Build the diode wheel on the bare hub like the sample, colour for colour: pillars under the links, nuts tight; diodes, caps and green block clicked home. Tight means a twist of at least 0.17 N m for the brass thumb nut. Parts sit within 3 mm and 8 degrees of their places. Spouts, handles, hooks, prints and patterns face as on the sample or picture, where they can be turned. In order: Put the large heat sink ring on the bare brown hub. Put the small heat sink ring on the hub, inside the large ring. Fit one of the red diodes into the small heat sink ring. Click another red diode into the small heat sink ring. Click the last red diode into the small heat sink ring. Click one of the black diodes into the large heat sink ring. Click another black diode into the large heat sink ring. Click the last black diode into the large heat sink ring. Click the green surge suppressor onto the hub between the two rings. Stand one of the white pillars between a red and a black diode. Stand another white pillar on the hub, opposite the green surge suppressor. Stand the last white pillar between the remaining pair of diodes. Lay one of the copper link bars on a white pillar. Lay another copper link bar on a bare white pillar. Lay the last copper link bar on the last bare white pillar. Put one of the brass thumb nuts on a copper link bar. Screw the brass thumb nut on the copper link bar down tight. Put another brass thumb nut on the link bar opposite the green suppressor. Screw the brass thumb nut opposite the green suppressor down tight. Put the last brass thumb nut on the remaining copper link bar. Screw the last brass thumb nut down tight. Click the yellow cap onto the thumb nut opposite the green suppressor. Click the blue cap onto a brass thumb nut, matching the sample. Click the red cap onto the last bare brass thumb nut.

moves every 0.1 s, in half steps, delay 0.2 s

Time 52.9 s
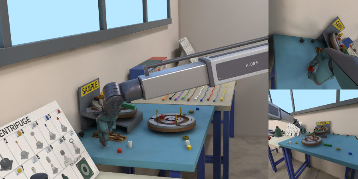C513 R465624595500600500468500595015t515533622i524562623m506563623r492530572l483531563e502571573

R549460528500518500500t501513495r500499496l501500496
R567466539500526500500t501514495m500492497r500499496l500500497
R586476550499532498500t502516494i498492498m500491497r500500496
R596484557499538498500t502518493m499490496
R601490560500540500500r500500497
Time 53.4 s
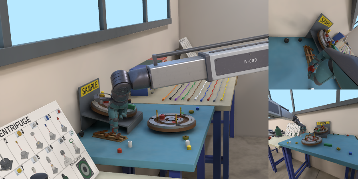C513 R478614602499600500485500599015t514533622i524562623m506563623r492528567l484531557e510562577

R604496561500540500500i499491498r500500497
R606500560501540497500t502517494m500491496
R606502562501540497500
R604502561499540498500
R604500563499542498500
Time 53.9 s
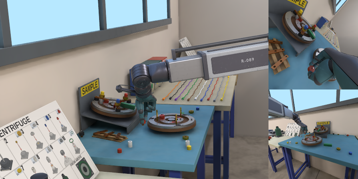C513 R506612618499600500521500598014t514533622i524562623m506562623r492528564l483531556e528560589

R596500557501538497500
R582502547501532497500
R563506538501524497500
R545508529499518498500
R530510520499514498500
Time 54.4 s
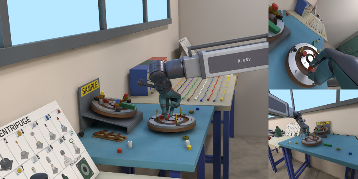C513 R530612631499600500550501586014t514532622i524562623m506562623r492528564l483531556e544559603

R519512513
R509510508502504499500
R501508504
hold
hold
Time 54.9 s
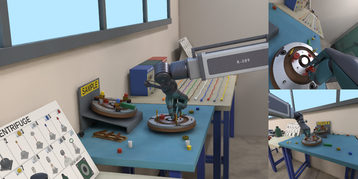C513 R538615636500600500560500580014t514532622i524562623m506562623r492528564l483531556e549561607

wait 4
R499504503
R499508503
R499508503
R498508501
R498508501
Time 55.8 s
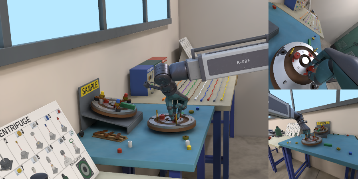C513 R538616636500600501560500580014t514532622i524562623m506562623r492528564l483531556e549563607

R499510503
R499512503
R498514501
R500516500
R501518502
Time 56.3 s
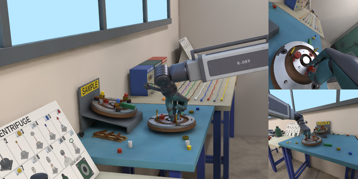C513 R538618636500600501560500580014t514532622i524561623m506562622r492528564l483531556e548564607

R499518503
R499518503
hold
hold
hold
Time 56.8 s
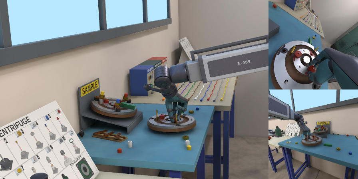C513 R538619636500600501560500580014t514532622i524561623m506561622r492528564l483531556e548565607

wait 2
R499508503t501510497i499497499m500496499r500500499
R499502503t500501500i500501500m500501500r500500501
Rt500499500r499500500
R501504502500498500500r500500499
Rt500499500i500501500m500501500r500500499
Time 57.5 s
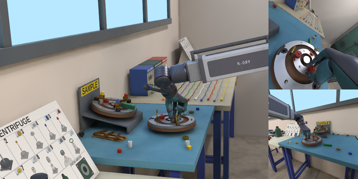C513 R538619636500600501560500580016t514531622i524562623m506562622r492528565l483531557e548564607

hold
R498498501499502498500t500496500i500505501m500505500r500500501
R499492503t501495499i500506500m500507500r499501505l500500502
R499484503498500501500t501497500i500504500m500505501r499501506l499500508
R501478502m500501501l499500506
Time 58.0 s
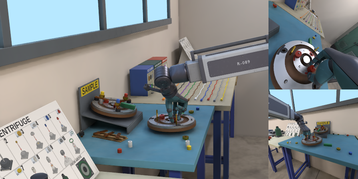C513 R538618636500600500560499580023t514528622i524566623m506566622r492528566l483531557e548564607

R501478502t500501500r500501503l500501509
R499484503r500501503l500501506
R499492503r500501503l500502504
Rr500501503l500501502
Rr500501503l500501502
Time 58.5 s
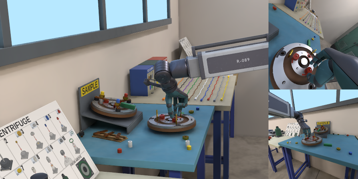C513 R538613636500600500559500581027t515526622i524568623m506569623r492530574l482531567e549560608

hold
Rl500500502
Rl500500502
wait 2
Rt500503500i500496500m501496500
Rt500504500i500495500m501495500
Rt500504500i500494500m500495500
Rt500504500i500494499m500495500
Rt500504500i500495499m500495500
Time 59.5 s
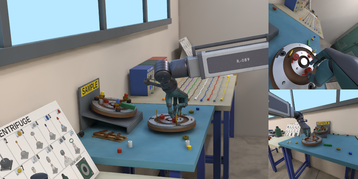C513 R538613636500600500559500581022t515529622i524565623m507565623r492531578l482532570e549560608

Rt500504500i500496499m500495500
Rt500504500i500499500m500494500
Rt500504500m500494500
Rt500504500m500494500
Rt500504500i499497499
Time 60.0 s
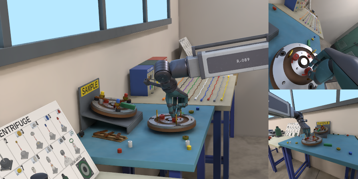C513 R538613636500600500559500581009t515534622i524559622m506558623r492531578l482532570e549560608

Rt500504501i499495499
Rt500504500i500496499
R498502501t500505500i500502501
R498504501i500499500
R499508503i500497499
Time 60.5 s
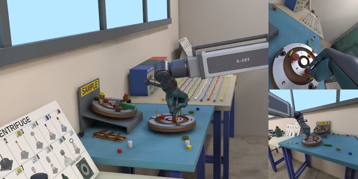C513 R538613636500600500559500581000t515540622i524555621m506552623r492531578l482532570e549560608

R499512503t500505498m500496498r500500499l501500500
R501514502t501506497i499497499m499495498r500499497l501500498
R501520502t500506497r500499496l501499497
R499524503r500499496l501499497
R499526503m500498499r500499496l501500497
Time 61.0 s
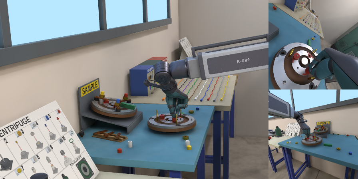C513 R538615636499600500559500581000t516545621i524554621m506549622r492531577l482532570e549561608

R499528503497500499500r500499496
R498530501
R498532501
hold
Rl501500500
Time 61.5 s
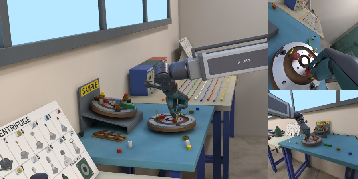C513 R538615636500600500559500580000t517548619i524555621m506548621r492530572l482531565e548562608

hold
R502524506
R502518506t498502500i500498499m500502501
R502508506t498493502i500505501m501511502r500501502l500501502
R502498506t498483502i501513502m501519502r499501503l500501504
R502492506t498480502i500515502m500519501r499500504l499501504
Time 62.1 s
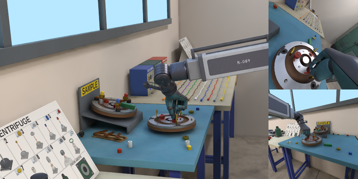C513 R537616636500600499559501581000t517545620i524555621m506547621r492530572l483531564e548563608

R497484511500498500500t499483501m500517501r500501503l500501502
R490478522500492500500t500492500m500508500r500501503l500501502
R481478540500486500500t500498500
R473482559500482500500l500500502
R464490577500476500500
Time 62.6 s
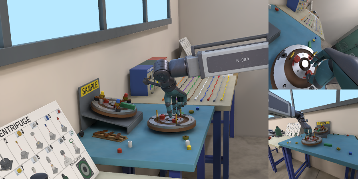C513 R536612639500600499556501583032t515524622i524571623m506572623r491531577l482533569e548560609

R457496594501470502500
R452500604503466501500l501500501
R451500608503464501500
R451500608501464502500
R451500608501464502500
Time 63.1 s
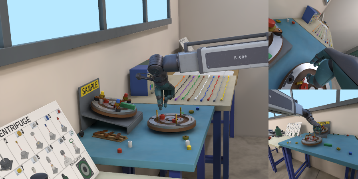C513 R525610663500600499533501595032t515524622i524571623m506572623r491531578l482532570e544558625

R450502606503464501500
R450502606503464501500
R450500606503466501500
R450500606501466502500
R451502608501464502500
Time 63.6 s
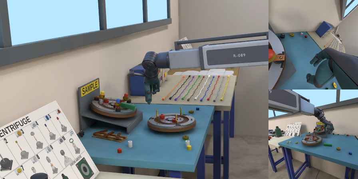C513 R512610692501600499499501600032t515524622i524571623m506572623r491532579l482532571e538558650

R451502608503464503500
R450500606503464503500
R450500606501464502500
R450504606501466502500
R450508606501466502500
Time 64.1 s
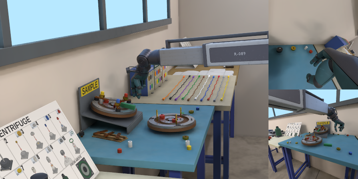C513 R498610721500600499466501594032t515524622i524571623m506572623r491532579l482532571e531558678

R456514596501468502500
R463522579501474502500
R472528557501480502500
R482532535501488502500
R491530518501494502500
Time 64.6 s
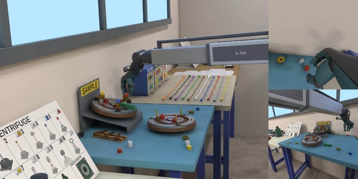C513 R487614746500600499441501581032t515524622i524571623m506572623r491532579l482532571e524561707

R496522508
R499514503
R498508501
R499504498
R499502498
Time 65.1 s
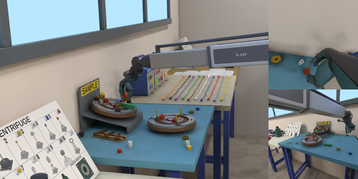C513 R485620750500600499438500578032t515524622i524571623m506572623r491532579l482532571e523567713

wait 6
R499500498
hold
hold
hold
R500506500
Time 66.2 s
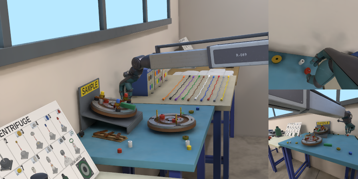C513 R485620749499600499438500578032t515524622i524571623m506572623r491532579l482532571e523567713

R499512498502498499500
R497518499
R497520499
R498520501
R500516500
R500510500
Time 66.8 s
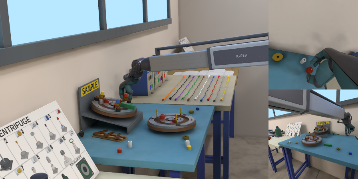C513 R485624749500600500437500578032t515524622i524571623m506572623r491532579l482532571e523571712

R500506500
hold
hold
hold
Rt500503500i500494500m500497500
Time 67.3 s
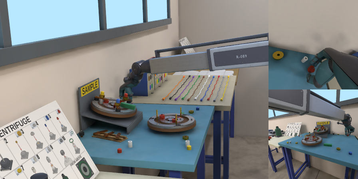C513 R485626749500600500437500578032t515524622i524571623m506572623r491532579l482532571e523573713

Rt500505500i500493500m500496500
Ri500492499m500496500
Rt500504500i500493499m500496500
Rt500504500i500495499m500496500
Rt500504500m500496500
Rt500499500i500502500m500496500
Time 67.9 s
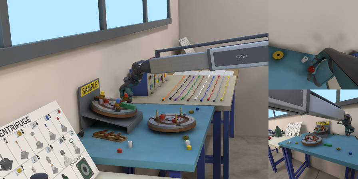C513 R485626749500600500437500578022t515528622i524563623m506567623r491532579l482532571e523573713

Rm500496500
Rt500502499m499500500
Rt501510498i499498500m500498499r500499498l500500499
Rt501514496i499496499m500497498r500499496l501499496
Rt500508497
